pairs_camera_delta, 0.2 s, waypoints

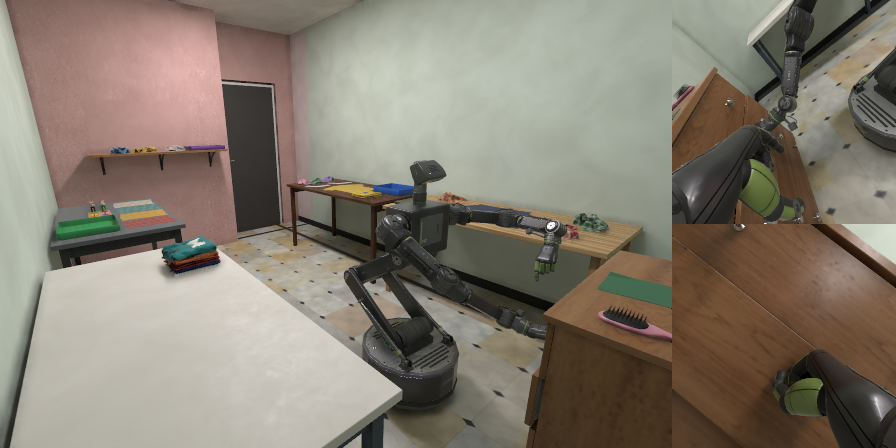R 865 486 1232, 53 81 -26, 53 -55 -64, 0, tips 35 64 102, 20 42 64, 5 41 65, -10 38 59, -22 38 55. L 916 229 1466, 3 96 26, 71 -21 67, 47, tips 15 -4 124, 15 -90 125, 6 -43 74, -10 -40 66, -21 -39 60. Base. Camera 1370, -2 -96 -27

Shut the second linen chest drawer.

R: position x=+5 y=+0 z=-15 rotation rx=+0.3 ry=+0.8 rz=+0.5 thumb thumb_x=-3 thumb_y=+7 thumb_z=-4 index index_x=+0 index_y=+0 index_z=+1 middle middle_x=+0 middle_y=+1 middle_z=+2 ring ring_x=+0 ring_y=+0 ring_z=+0 little little_x=+0 little_y=+0 little_z=+1 | L: position x=+0 y=+0 z=+0 grip=-1 thumb thumb_x=+0 thumb_y=+1 thumb_z=+0 index index_x=+0 index_y=+0 index_z=+0 middle middle_x=+0 middle_y=+0 middle_z=+0 ring ring_x=+0 ring_y=+0 ring_z=+0 little little_x=+0 little_y=+0 little_z=+0 | base forward=+0 left=+0 turn_left=+0.0
